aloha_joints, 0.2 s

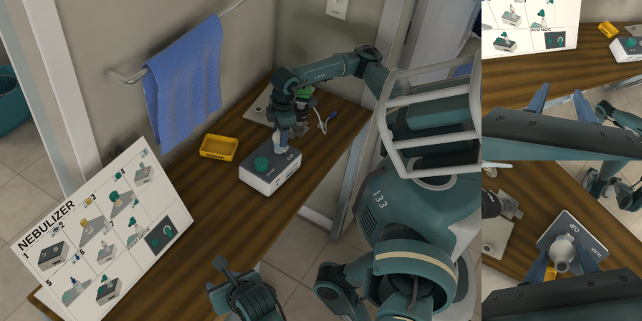R joints 83 66 -74 116 -88 100 -159, 398 -292 136, 0 -1 -100, -49 87 0, 54. L joints 91 86 -88 129 -83 47 -6, 424 241 173, 48 -52 -70, -73 -68 1, 48. Torso joints 329. Base. Camera 246 782 1196, 17 -66 -74, -97 -25 1
[1.592, 1.508, -1.534, 2.248, -1.453, 0.827, -0.103, 0.43, 1.450, 1.151, -1.292, 2.030, -1.542, 1.750, -2.779, 0.49, 0.329, 0.000, 0.000, 0.000]

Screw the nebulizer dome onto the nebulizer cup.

[1.590, 1.508, -1.536, 2.248, -1.455, 0.824, -0.103, 0.43, 1.460, 1.154, -1.307, 2.031, -1.541, 1.742, -2.795, 0.49, 0.330, 0.000, 0.000, 0.000]
